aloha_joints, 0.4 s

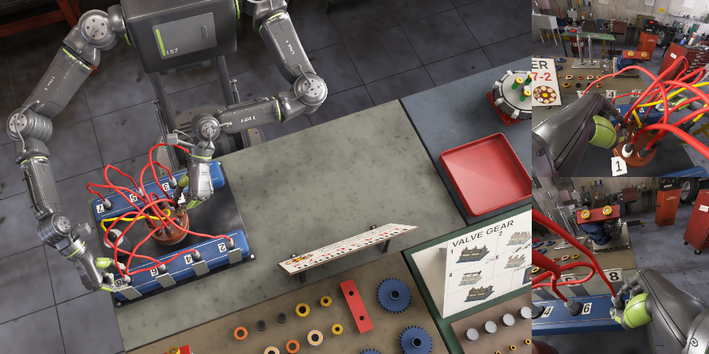R joints 57 54 -59 65 100 -38 23, 642 -335 82, 15 68 -72, 97 -26 -4, 10, tips 17 31 124, 15 67 126, 7 44 65, -10 44 57, -22 41 52. L joints 76 13 -81 101 31 -67 118, 518 -143 179, 13 -67 -73, -98 -19 1, 2, tips 15 -35 124, 16 -60 126, 7 -45 63, -10 -43 56, -22 -41 51. Torso joints 451. Base. Camera 1036 -58 1458, -38 12 -92, 29 96 0
[1.318, 0.221, -1.407, 1.756, 0.549, -1.177, 2.060, 0.02, 0.015, -0.035, 0.124, 0.016, -0.060, 0.126, 0.007, -0.045, 0.063, -0.010, -0.043, 0.056, -0.022, -0.041, 0.051, 0.994, 0.940, -1.022, 1.143, 1.749, -0.663, 0.399, 0.10, 0.017, 0.031, 0.124, 0.015, 0.067, 0.126, 0.007, 0.044, 0.065, -0.010, 0.044, 0.057, -0.022, 0.041, 0.052, 0.451, 0.000, 0.000, 0.000]

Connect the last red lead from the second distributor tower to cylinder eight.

[1.318, 0.221, -1.407, 1.756, 0.549, -1.178, 2.061, 0.00, 0.016, -0.047, 0.120, 0.017, -0.048, 0.122, 0.007, -0.045, 0.063, -0.010, -0.042, 0.056, -0.021, -0.041, 0.051, 1.015, 0.980, -0.994, 1.146, 1.777, -0.722, 0.376, 0.12, 0.015, 0.028, 0.124, 0.015, 0.066, 0.125, 0.006, 0.045, 0.071, -0.010, 0.041, 0.063, -0.022, 0.040, 0.058, 0.451, 0.000, 0.000, 0.000]
